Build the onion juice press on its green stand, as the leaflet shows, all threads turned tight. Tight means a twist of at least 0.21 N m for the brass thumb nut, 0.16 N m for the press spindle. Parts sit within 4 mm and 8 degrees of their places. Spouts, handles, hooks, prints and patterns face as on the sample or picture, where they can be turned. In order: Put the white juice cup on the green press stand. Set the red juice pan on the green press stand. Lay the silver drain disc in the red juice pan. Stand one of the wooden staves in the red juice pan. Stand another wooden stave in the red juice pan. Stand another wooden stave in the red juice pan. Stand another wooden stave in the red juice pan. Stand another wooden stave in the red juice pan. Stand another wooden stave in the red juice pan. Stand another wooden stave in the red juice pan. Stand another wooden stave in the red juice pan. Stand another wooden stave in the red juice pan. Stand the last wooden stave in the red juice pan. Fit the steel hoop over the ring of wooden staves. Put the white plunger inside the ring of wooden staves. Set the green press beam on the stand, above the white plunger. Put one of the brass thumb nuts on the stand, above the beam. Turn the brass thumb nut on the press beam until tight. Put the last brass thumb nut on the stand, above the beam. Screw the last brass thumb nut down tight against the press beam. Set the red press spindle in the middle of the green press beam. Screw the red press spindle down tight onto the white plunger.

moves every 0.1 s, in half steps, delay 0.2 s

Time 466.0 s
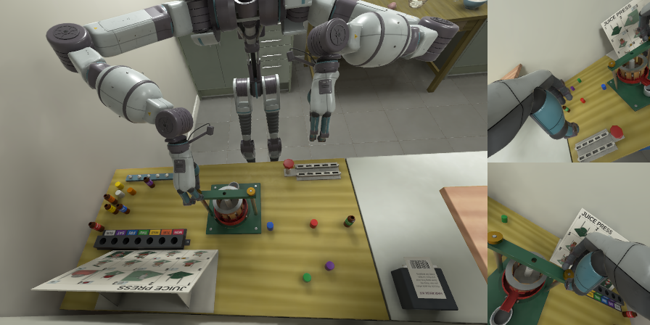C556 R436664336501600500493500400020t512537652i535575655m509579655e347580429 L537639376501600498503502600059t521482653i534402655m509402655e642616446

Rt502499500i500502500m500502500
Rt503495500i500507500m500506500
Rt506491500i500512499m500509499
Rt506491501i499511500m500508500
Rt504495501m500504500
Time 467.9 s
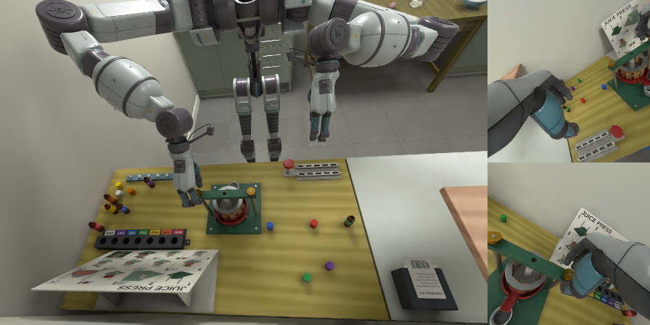C556 R436664336501600500492500400040t521528653i534589655m509588654e355561428 L537639376501600498503502600059t521482653i534402655m509402655e642616446

R500498500e541438496
Re547436496
R498502501e537456495
Re517478499 L500500500
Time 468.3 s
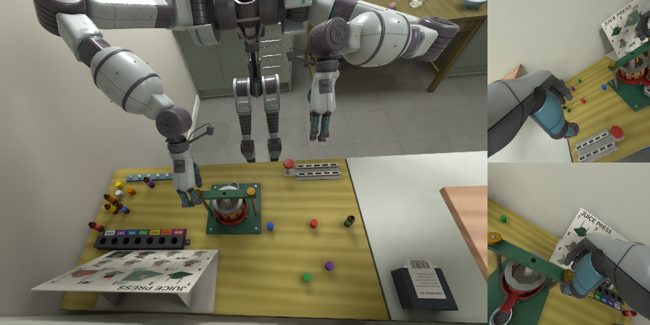C556 R436665336501600500492500400040t521528653i534589655m509588654e364548426 L537639376501600498503502600059t521482653i534402655m509402655e642616446

hold
hold
hold
hold
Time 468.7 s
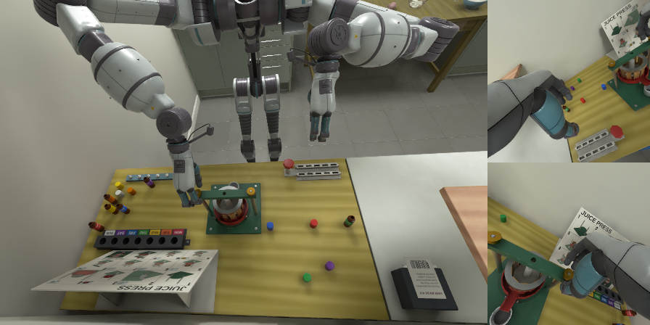C556 R436665336501600500492500400040t521528653i534589655m509588654e366545426 L537639376501600498503502600059t521482653i534402655m509402655e642616446

R502478501e484506510 L494522505500504500500
R498456506e465508525 L485546508500510500500
R477444528500498500500e431528548 L475574513500516500500
R452446554e398548576 L467596519500520500500
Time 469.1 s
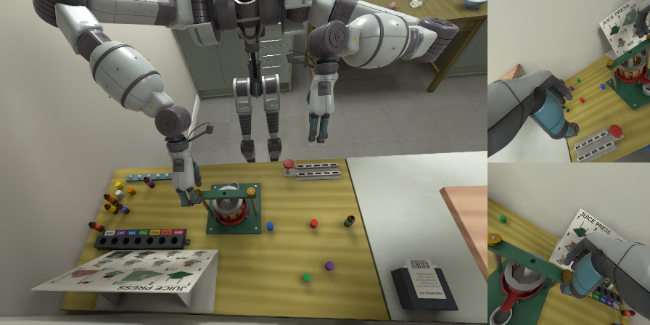C556 R436660336501600500492500400040t521528653i534589655m509588654e363546429 L536643377501600498506502600059t521482653i534402655m509402655e642618447

R429452575500498500500e393540597 L460612521502522501500
R419452586500498500500 L458614523500524500500
R422460591502496501500 L462616522500524500500
R425460590e416532625 L467608519499524502500
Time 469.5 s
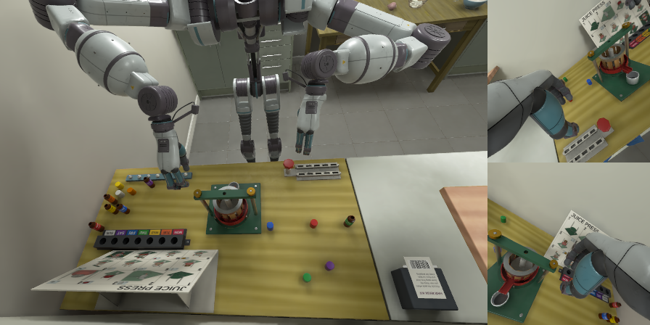C556 R422649351501600499494499400040t521528653i534589655m509588654e342553448 L528666381501600499522500597059t521482653i534402655m509402655e641628450

R426462586502498501500e427542622 L472594517502520501500
R429466581502498501500e435560618 L477576514502516501500e494516505
R439470569502496501500e445582600 L483554509500512500500e497522503
R451482558e455598578 L487542509500508500500e497526503
